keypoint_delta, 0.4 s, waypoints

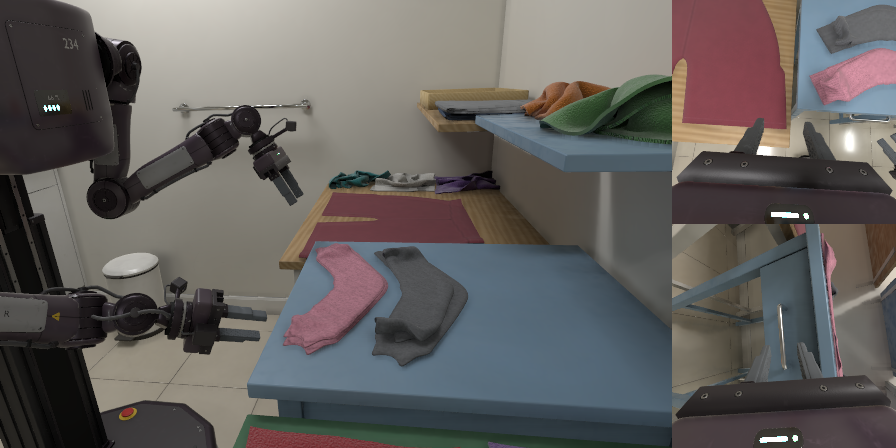R -165 426 655, 88 34 32, 38 -92 -5, 37. L -111 261 964, 50 87 -7, -15 0 -99, 56. Base. Camera 510, -1 33 94, 100 4 0

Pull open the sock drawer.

R566532521501500500501500499 L500500500
